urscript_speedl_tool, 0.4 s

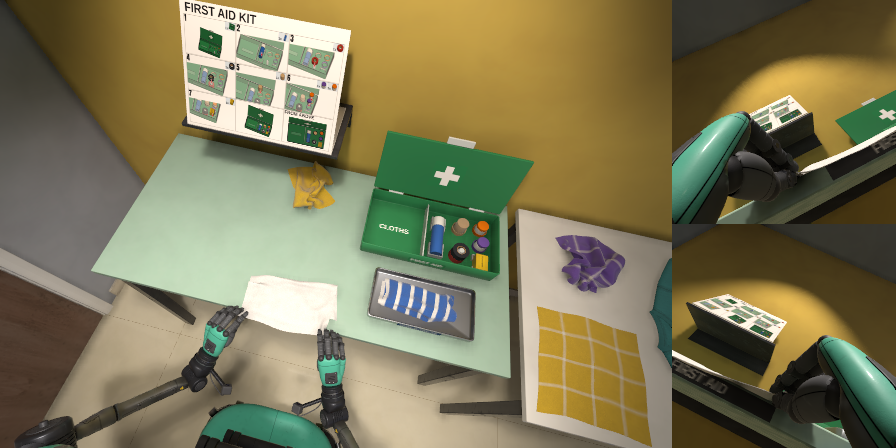R 13 1009 192, -11 18 98, -1 -98 17, 0, tips 14 42 124, 22 50 125, 4 48 126, -13 47 121, -28 49 109. L -223 1009 247, 54 17 82, -10 99 -14, 0, tips 13 -38 125, 22 -48 125, 3 -47 126, -13 -47 122, -28 -49 109. Base. Camera 1019, 5 87 48, 100 -5 0

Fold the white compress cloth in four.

speedl(in_tool([0.001, 0.014, -0.003, 0.00, 0.00, 0.00]), a=5) # right
rq_move(255) # right
set_thumb([0.000, 0.000, 0.000]) # right
set_index([0.000, 0.000, 0.000]) # right
set_middle([0.000, 0.000, 0.000]) # right
set_ring([0.000, 0.000, 0.000]) # right
set_little([0.000, 0.000, 0.000]) # right
speedl(in_tool([-0.002, -0.015, -0.003, 0.00, 0.00, 0.00]), a=5) # left
rq_move(255) # left
set_thumb([0.002, -0.024, -0.014]) # left
set_index([-0.001, 0.013, -0.006]) # left
set_middle([0.001, 0.004, -0.004]) # left
set_ring([0.000, 0.000, 0.000]) # left
set_little([0.000, 0.000, 0.000]) # left
set_base([0.000, 0.000, 0.000])
